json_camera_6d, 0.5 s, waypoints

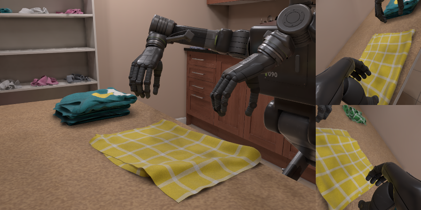R -21 -39 861, -2 98 20, -41 18 -89, 50, tips 14 15 124, 21 79 125, 4 79 125, -12 80 121, -28 82 110. L 180 11 668, -6 97 25, 100 6 0, 50, tips 15 -14 124, 21 -79 125, 4 -79 125, -13 -80 121, -28 -82 109. Base. Camera 1122, -1 -97 -26
{"right": {"position": [-0.021, -0.039, 0.861], "rotation": [0.911, 0.097, -0.400, -0.411, 0.178, -0.894], "gripper": 0.050, "thumb": [0.014, 0.015, 0.124], "index": [0.021, 0.079, 0.125], "middle": [0.004, 0.079, 0.125], "ring": [-0.012, 0.080, 0.121], "little": [-0.028, 0.082, 0.110]}, "left": {"position": [0.180, 0.011, 0.668], "rotation": [0.018, -0.252, 0.968, 0.998, 0.059, -0.003], "gripper": 0.050, "thumb": [0.015, -0.014, 0.124], "index": [0.021, -0.079, 0.125], "middle": [0.004, -0.079, 0.125], "ring": [-0.013, -0.080, 0.121], "little": [-0.028, -0.082, 0.109]}, "base": [0.000, 0.000, 0.000]}

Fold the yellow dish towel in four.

{"right": {"position": [-0.050, -0.037, 0.844], "rotation": [0.953, 0.067, -0.296, -0.304, 0.196, -0.932], "gripper": 0.052, "thumb": [0.015, 0.014, 0.124], "index": [0.021, 0.080, 0.125], "middle": [0.004, 0.080, 0.125], "ring": [-0.012, 0.080, 0.122], "little": [-0.028, 0.082, 0.109]}, "left": {"position": [0.166, 0.005, 0.685], "rotation": [0.135, -0.258, 0.957, 0.990, 0.075, -0.120], "gripper": 0.051, "thumb": [0.015, -0.014, 0.124], "index": [0.021, -0.079, 0.125], "middle": [0.004, -0.080, 0.125], "ring": [-0.012, -0.080, 0.121], "little": [-0.028, -0.083, 0.109]}, "base": [0.000, 0.000, 0.000]}
